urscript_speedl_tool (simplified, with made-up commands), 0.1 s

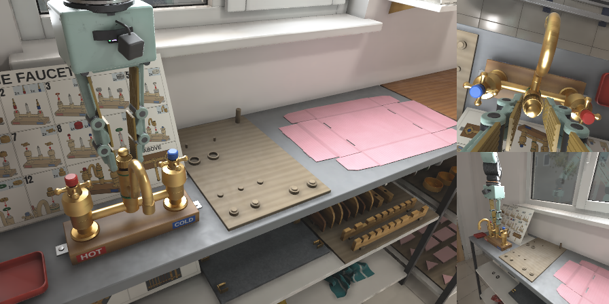R -166 336 485, 0 100 0, -82 0 -57, 33. Camera 1303, 3 56 83, 100 -5 0

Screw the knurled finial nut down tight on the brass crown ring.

speedl(in_tool([0.000, 0.000, 0.000, 0.00, 0.00, -0.89]), a=5)
rq_move(208)
